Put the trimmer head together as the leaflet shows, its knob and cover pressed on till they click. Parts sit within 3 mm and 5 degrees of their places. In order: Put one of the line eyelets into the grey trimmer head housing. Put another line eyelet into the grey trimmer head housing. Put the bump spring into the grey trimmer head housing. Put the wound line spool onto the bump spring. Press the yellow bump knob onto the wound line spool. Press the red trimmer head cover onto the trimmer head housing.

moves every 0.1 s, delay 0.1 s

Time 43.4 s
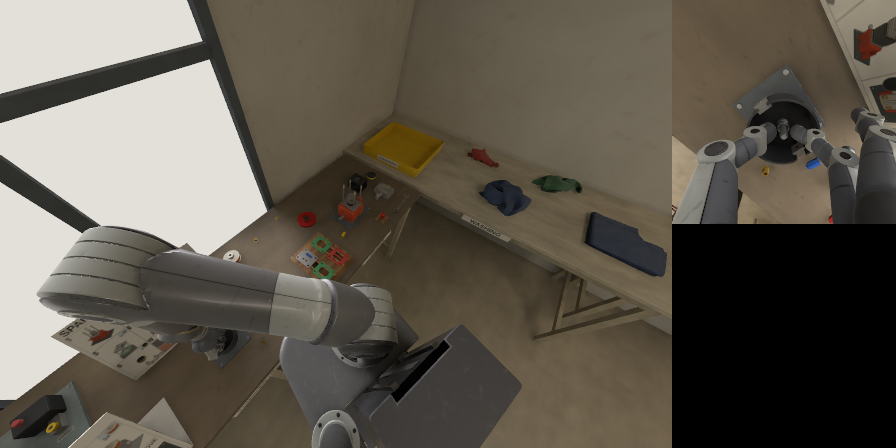C553 R392729288495600505480495598018t500478675i530596676m500519678r470595676e431568277

R500477500i500519488r500517490
R500479500i500516489r500515490
R500483500i500512491m500501500r500513491
R500490500i500508494r500510493
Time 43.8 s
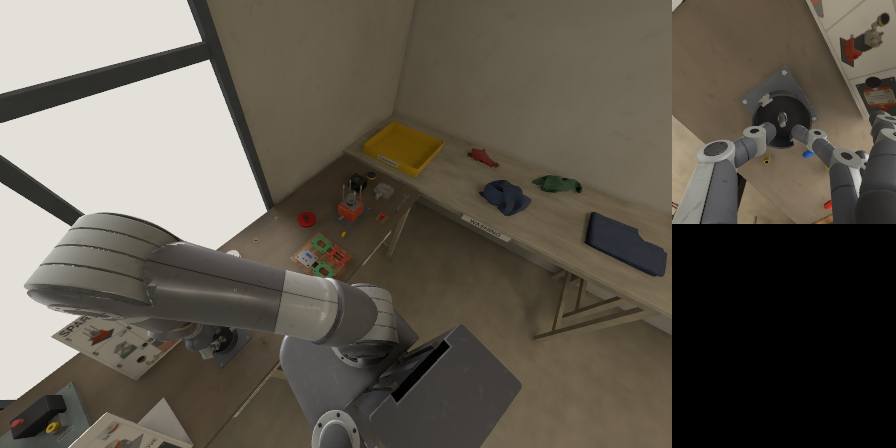C553 R392721288495600505480494598020t500477676i530614666m500521678r470611667e436561277

Ri500505496r500506495
hold
Rr500502498
R500498500t500495500m500505500r500504496
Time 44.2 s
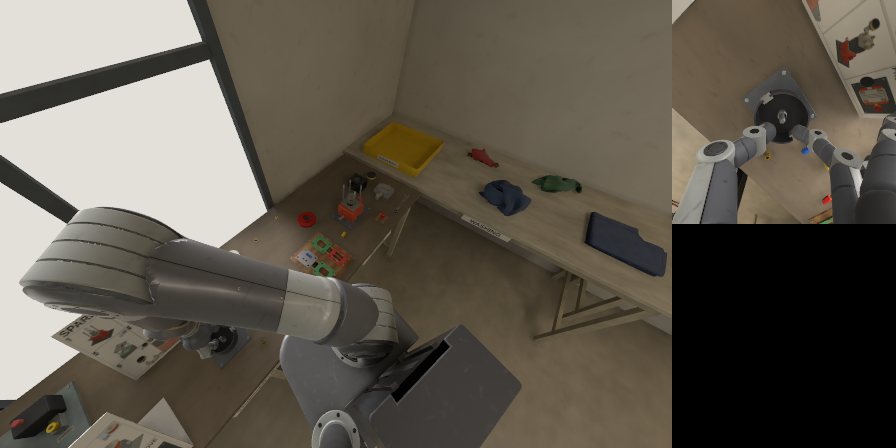C553 R392718288495600505479494598021t500477676i530625657m500521678r470622660e438559277

R500491503t500491500m500509500
R500482507
R499476516
R499473526r500503497
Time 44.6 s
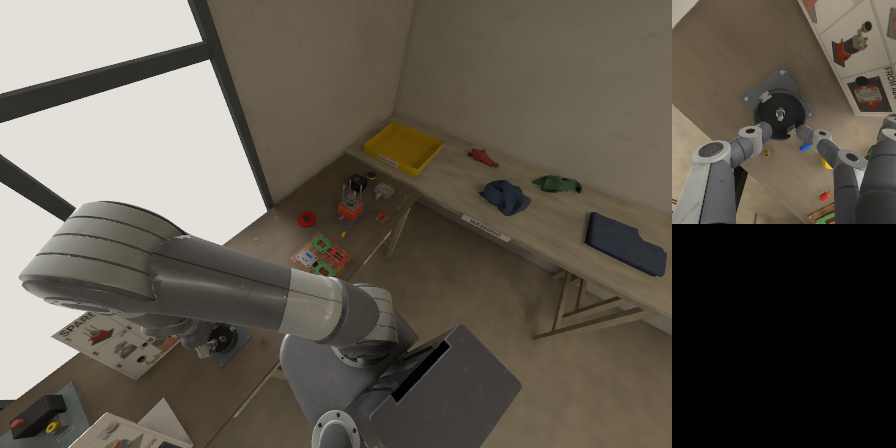C553 R392715289495600505479494598032t500472676i530625657m500527678r470622660e440557277

R499473538e516485527
R499475547e516488532
R501478554499500499500e514492532
R502481556r500503497
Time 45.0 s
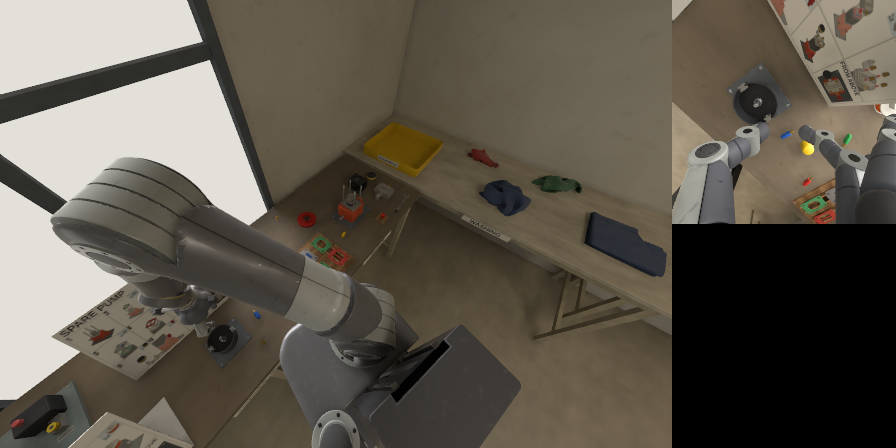C553 R392702305495600505479494598039t500468676i530625657m500530678r470621660e447550288

R500483556499500499500
R497483556
R492483556499500499500r500503497
R488483555
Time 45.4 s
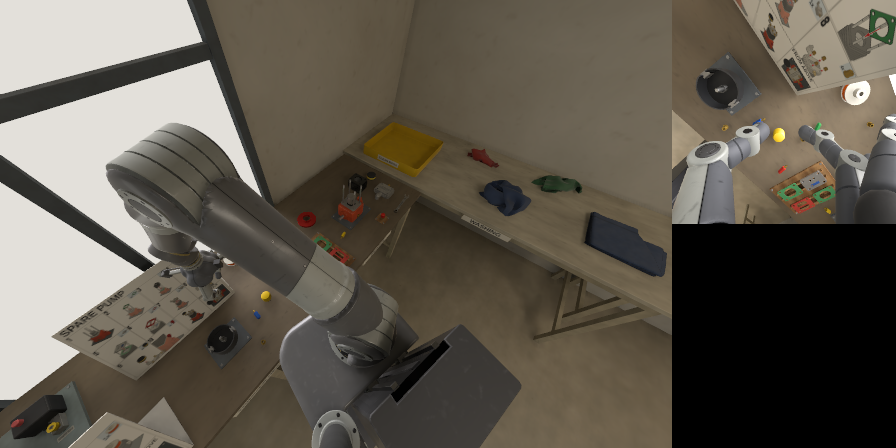C553 R392694329496600503479496598039t500468676i530625657m500530678r470620661e452549301

R483483554500500499500r500503497
R480484553500500499500r500503497
R478491550r500503497
R478499546500500499500r500507494
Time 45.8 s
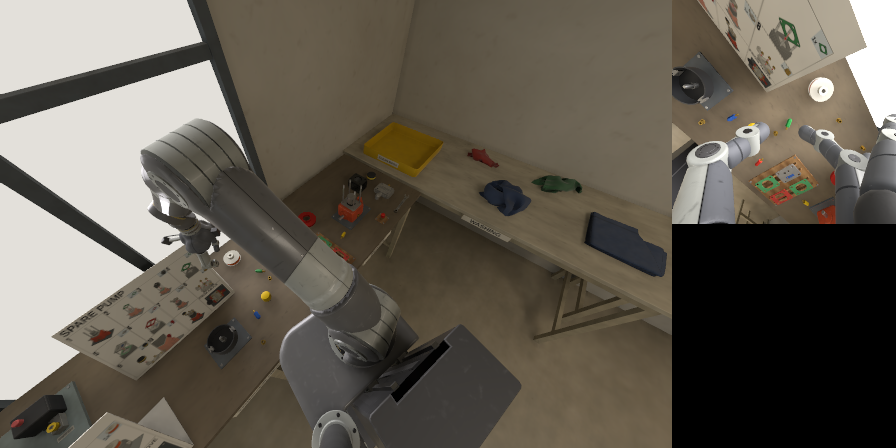C553 R385687353498600502479498598039t500468676i530625657m500530678r470618663e451555311

R480510538
R483520531500500500500r500508493
R486532526r500503497
R488542522500500500500
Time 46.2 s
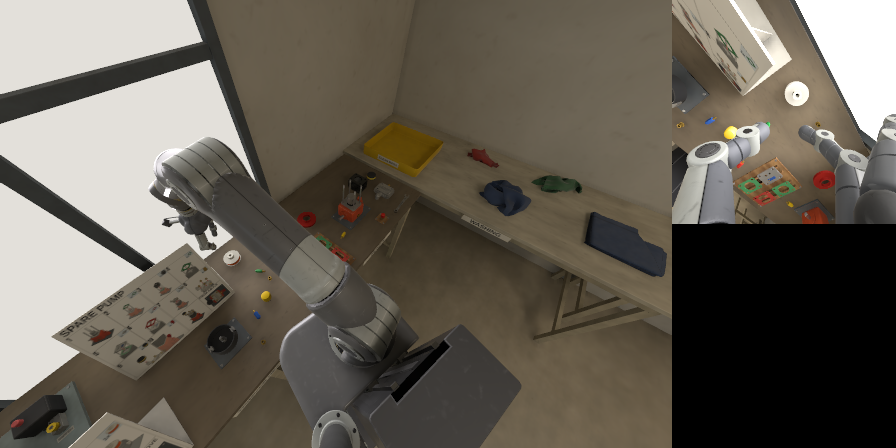C553 R377689369500600501479499598039t500468676i530625657m500530678r470623658e444568321

R491549515
R494549509
R497543504500500501500
R499535502
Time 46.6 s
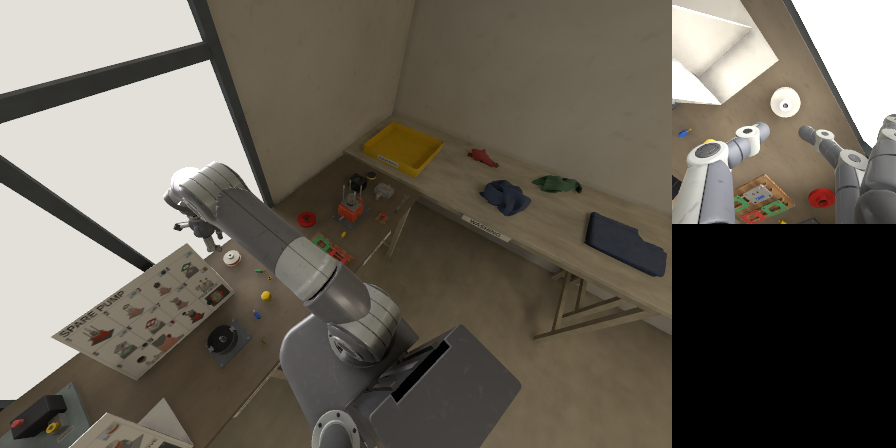C553 R373710378501600500479500598039t500468676i530625657m500530678r470625657e438586328

R500526500
R500518499
R500509499
hold
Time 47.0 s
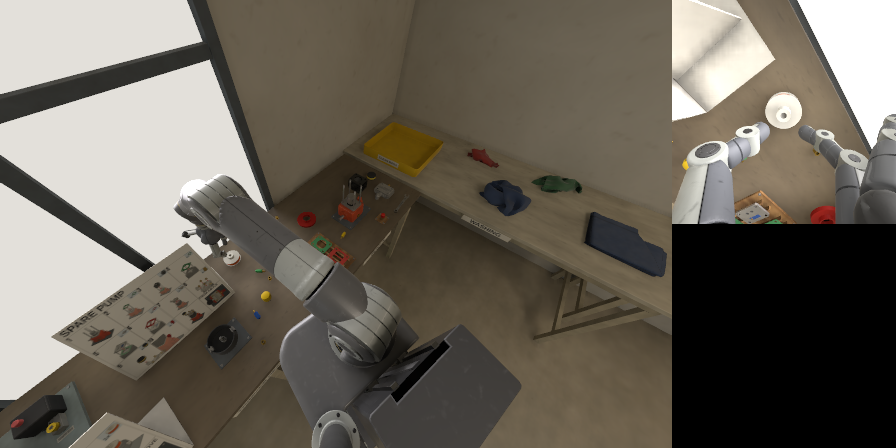C553 R372722379500600500479500598039t500468676i530625657m500530678r470625657e436595330

hold
hold
R501509501
R502519501
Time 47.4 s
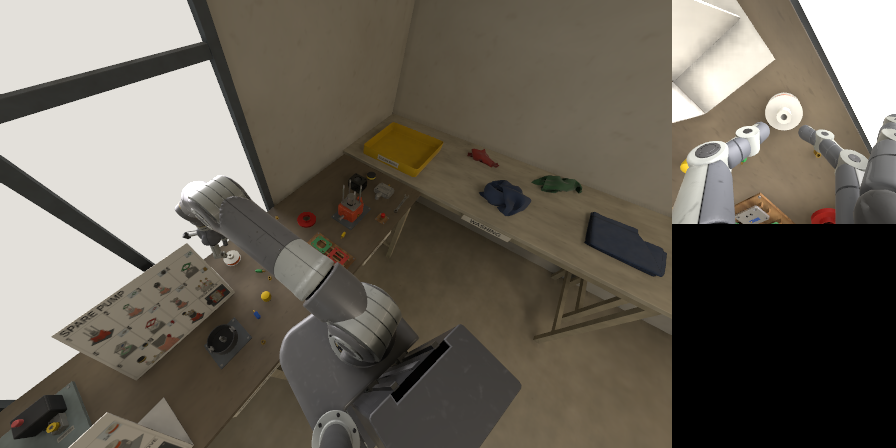C553 R372723379500600500479500598039t500468676i530625657m500530678r470625657e436595331

R502526501
R501526500
R500521500
R500514500
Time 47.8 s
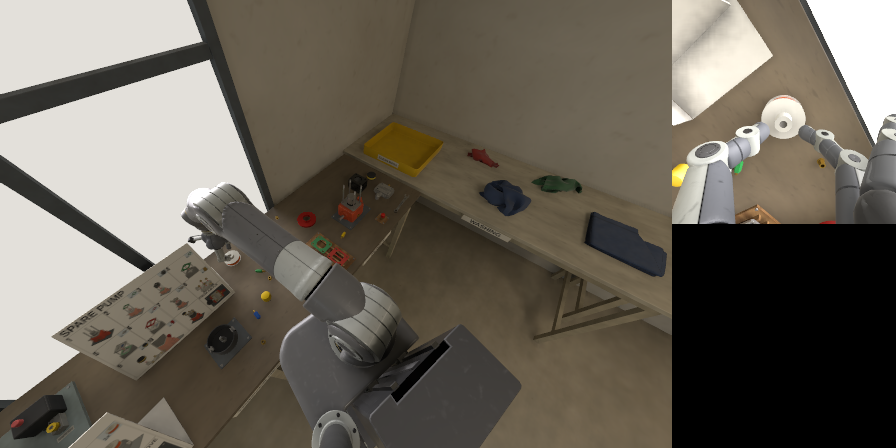C553 R373731379500600500479500598039t500468676i530625657m500530678r470625657e434603332

R500507500
hold
hold
Rt500504500m500496500
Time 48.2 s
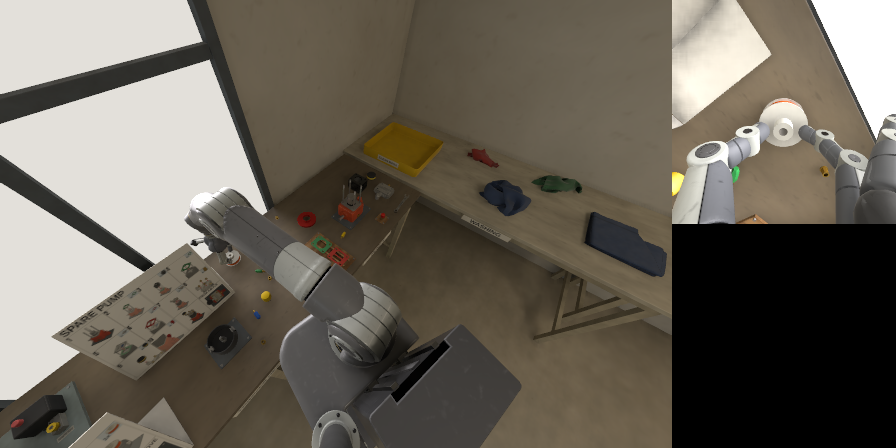C553 R372737379500600500479500598039t500468676i530625657m500530678r470625657e434606332

hold
Rt500504500m500496500
Rt500504500m500496500
Rt500504500m500496500
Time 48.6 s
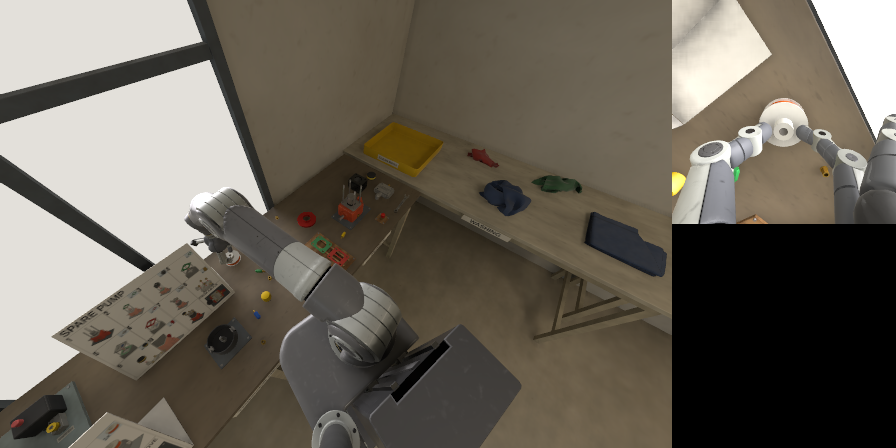C553 R372737379500600500479500598031t500472676i530625657m500526678r470625657e434606332

Rt500504500m500496500
Rt500504500m500496500
Rt500499500m500499500
Rt500504499i500499501m500493498r500498502
Rt500509497i500495504m500485494r500493506
